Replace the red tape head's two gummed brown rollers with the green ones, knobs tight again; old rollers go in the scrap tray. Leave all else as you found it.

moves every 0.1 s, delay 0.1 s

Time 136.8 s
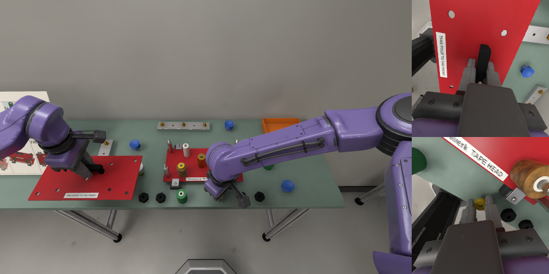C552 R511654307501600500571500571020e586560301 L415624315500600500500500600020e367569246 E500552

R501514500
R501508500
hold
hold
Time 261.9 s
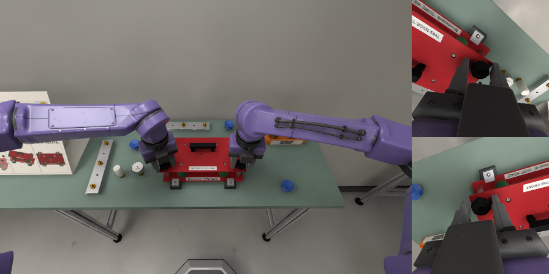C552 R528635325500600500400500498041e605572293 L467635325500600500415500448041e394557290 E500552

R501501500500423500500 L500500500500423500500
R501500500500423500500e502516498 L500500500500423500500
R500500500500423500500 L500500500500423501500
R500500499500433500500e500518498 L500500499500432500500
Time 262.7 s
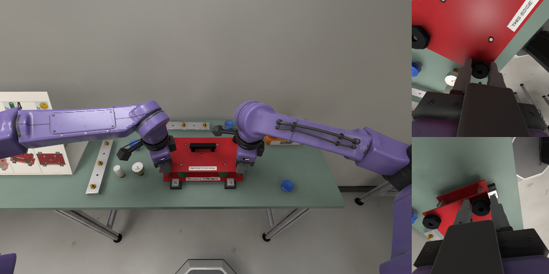C552 R528636325500600500484500401030e605583292 L467635325500600500537500407030e393562291 E500552

hold
R500500501500510500500 L500500499500509500500
R500500501500532500500 L500500499500532500500
R500500501500555500500e501487501 L500500499500555500500
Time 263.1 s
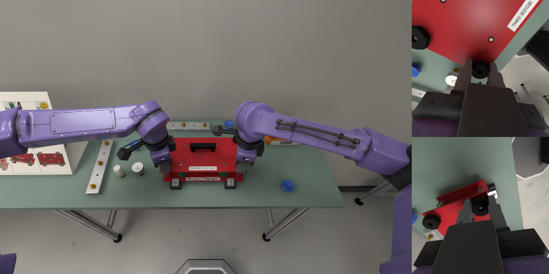C552 R528636325500600500480500402030e605582292 L467635325500600500532500405030e393562291 E500552

R500500501500570500500 L500500499500570500500
R500500501500577500500e501483501 L500500499500576500500
R500500501500578500500 L500500499500578500500
R500500501500579500500e499485502 L500500499500578500500
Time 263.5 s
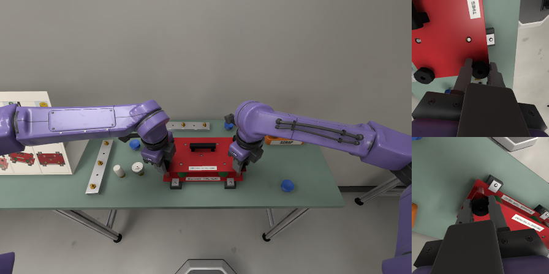C552 R528635325500600500417500444030e605577292 L467635325500600500457500410030e393559291 E500552

R500500501500578500500 L500500499500578500500
R501500502500578500500 L500500499500578500500
R501500502500578500500e499481500 L500500499500578500500
R501500502500579500500 L500500499500578500500
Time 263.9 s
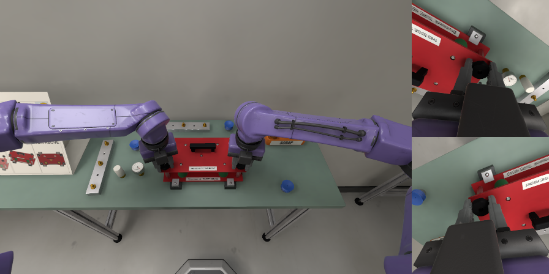C552 R528636325500600500404500529030e605572293 L467636325500600500403500477030e394557290 E500552

R501500502500579500500e498484500 L500500499500578500500
R502500501500579500500 L500500499500578500500
R502500501500579500500e496484500 L500500499500578500500
R502500501500579500500 L500500499500578500500
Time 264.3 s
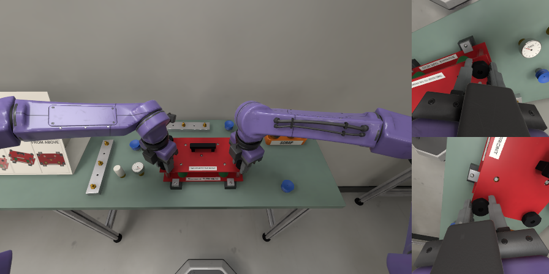C552 R528636325500600500463500593030e604566293 L467636325500600500421500561030e396554290 E500552

R502500501500578500500e496482499 L500500499500578500500
R502500500500578500500 L500500499500578500500
R502500500500578500500e494481499 L500500499500578500500
R502500500500579500500 L500500499500578500500
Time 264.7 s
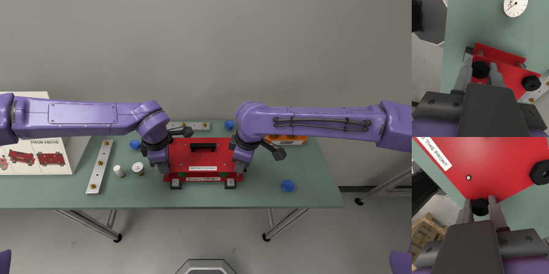C552 R528636325500600500558500581030e602558292 L467636325500600500509500600030e397551290 E500552

R502500500500579500500e492480499 L500500499500578500500
R501500499499579500500 L500500499500578500500
R501500499499578500500e490479498 L500500499500577500500
R501500499499578500500 L500500499500577500500
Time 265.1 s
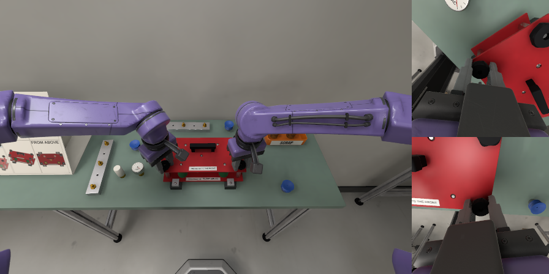C552 R528636325500600500599500516030e600553292 L467636325500600500577500564030e398549290 E500552

R501500499499578500500e488478497 L500500499500577500500
R500500499500569500500 L500500499500568500500
R500500499500545500500 L500500499500545500500
R500500499500522500500
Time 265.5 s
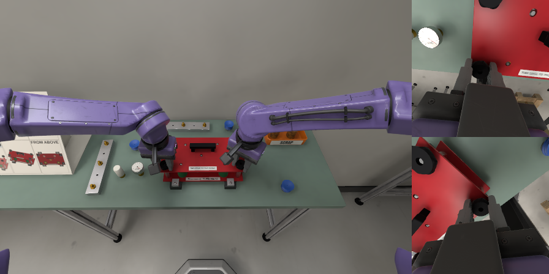C552 R528636325500600500577500437030e596545291 L467636325500600500599500485030e398548290 E500552

L500500499500508500500
hold
hold
hold
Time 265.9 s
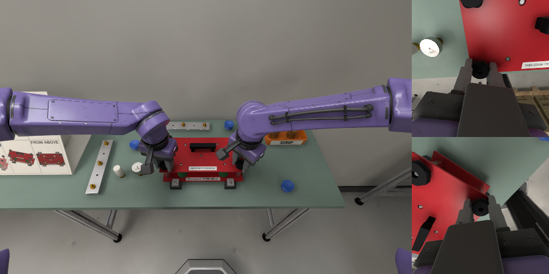C552 R528636325500600500570500428030e594542291 L467636325500600500596500474030e398547290 E500552

R500500499500500500511 L500500499500500500511
hold
R500500500
hold
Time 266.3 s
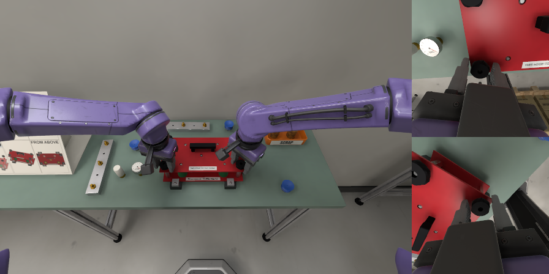C552 R528636325500600500570500428041e595542291 L467636325500600500596500473041e398547290 E500552

R500500501500499500500 L500499501500498500500
R500500500500482500500e505509502 L500500501500481500500
R500500500500459500500 L500500500500460500500
R500500500500441500500e512521503 L500500500500442500500
